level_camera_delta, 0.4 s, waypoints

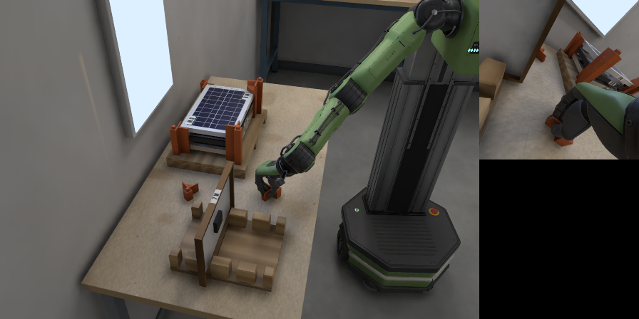R 84 939 972, 4 100 4, -72 0 70, 13, tips 15 33 124, 24 60 126, 6 61 125, -10 40 66. Base. Camera 972, 0 64 77, 100 0 0

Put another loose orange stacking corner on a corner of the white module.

R500502500500500500487t500505500i500492500m500491500r500500500 B500500500
